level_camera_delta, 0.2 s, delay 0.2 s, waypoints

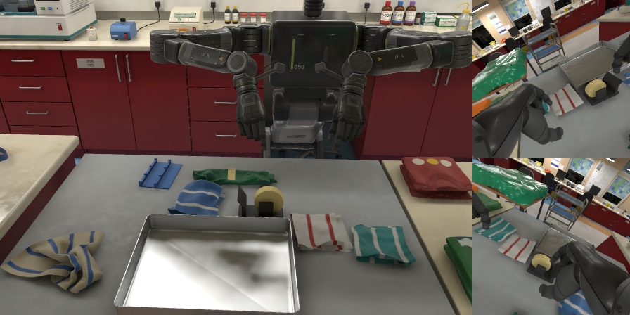R 74 525 982, 25 96 -9, -4 -8 -100, 32, tips 15 14 125, 15 79 125, 6 44 75, -9 40 66, -21 39 60. L 266 524 975, -26 96 -7, 3 8 100, 34, tips 15 -13 125, 15 -80 125, 6 -44 75, -10 -41 66, -21 -39 59. Base. Camera 1520, 0 51 86, 100 0 0

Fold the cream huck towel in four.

R500500500501500501499t500500500i500500500m500500500r500500500l500500500 L500500501500500500501t500501500i500499500m500499500r500501500l499500500 B515422500
